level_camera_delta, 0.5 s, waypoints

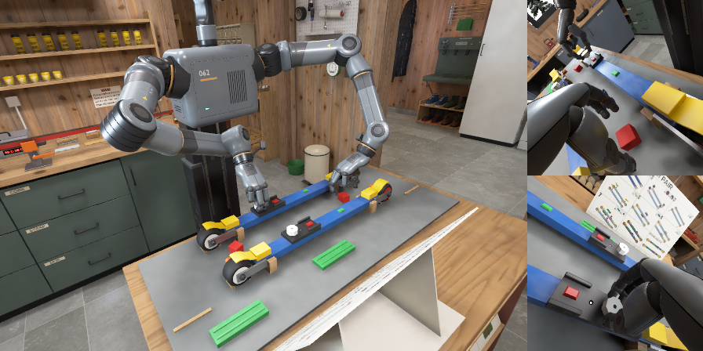R -46 486 766, 0 100 0, 42 0 -91, 21, tips 16 28 123, 25 66 125, 6 65 124, -14 43 56. L 259 512 882, 0 100 0, 94 0 34, 73, tips 17 -2 124, 28 -91 125, 6 -92 125, -13 -40 66. Base. Camera 576, -3 45 89, 100 6 0

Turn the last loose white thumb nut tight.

R500500500499559500485t505536484i498481494m500482492r500500500 L500500500500500500501t500500500i500499500m500500500r500500499 B500500499
